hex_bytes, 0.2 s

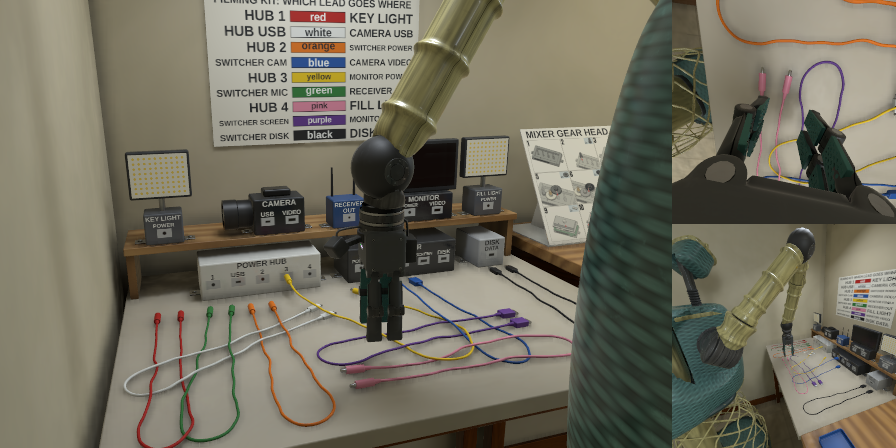R 63 349 734, 0 100 1, -12 -1 99, 49. Base. Camera 431, 0 26 97, 100 1 0

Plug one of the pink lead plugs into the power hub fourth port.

8756DF8798017EC6868F5800800800
